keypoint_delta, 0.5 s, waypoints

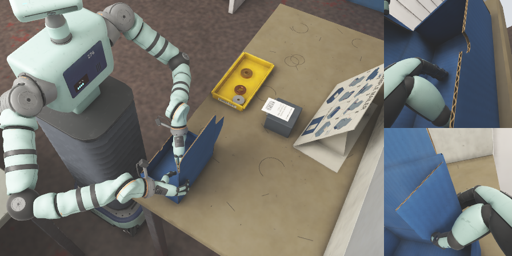R -37 1026 500, 44 49 75, 80 17 -58, 38, tips 12 17 104, 18 66 105, 3 69 105. L -47 1150 640, 1 100 -3, -11 3 99, 81, tips 13 11 103, 18 -88 105, 4 -91 105. Base. Camera 2063, 0 83 56, 100 0 0

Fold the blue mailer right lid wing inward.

R513501507511501493491497506t501506499i500494499m500492499 L501510500500499492499500507t503495501i500498500m500504502 B500500500
